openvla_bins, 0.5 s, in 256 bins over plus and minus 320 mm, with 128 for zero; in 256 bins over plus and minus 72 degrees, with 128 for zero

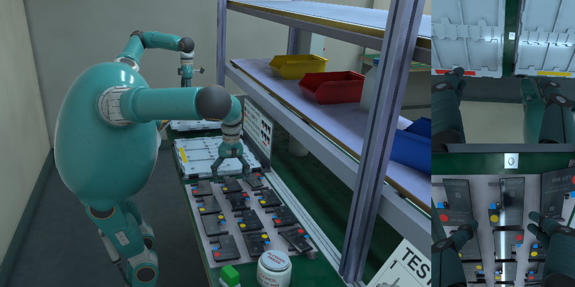R 52 124 1332, -1 91 41, 96 -10 25, 86, tips 0 -52 146, 12 51 147, -12 51 147. L -134 -226 1735, -2 91 42, 23 41 -88, 126, tips 0 75 145, 12 -74 147, -12 -74 147. Base. Camera 709, 1 -91 -40

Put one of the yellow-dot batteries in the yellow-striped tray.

131 138 131 129 127 127 175 128 128 128 128 128 128 128 128 128 128 128 128 128 128 128 255 128 128 128 128 128 128 128 128 128 128 128 128
